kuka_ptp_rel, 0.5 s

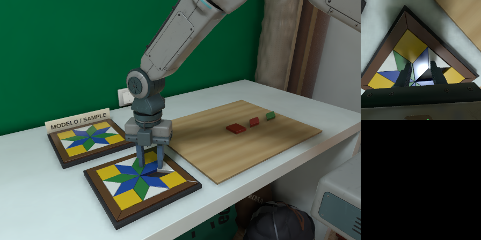R joints -49 56 -18 85 22 42 67, 523 358 30, 0 0 -100, -70 -71 0, 40. Torso joints 480. Base. Camera 14 617 418, 75 -52 -42, -57 -82 0

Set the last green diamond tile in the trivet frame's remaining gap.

PTP_REL {A1 3.36, A2 -7.82, A3 -0.81, A4 7.72, A5 -1.46, A6 0.04, A7 -4.68}
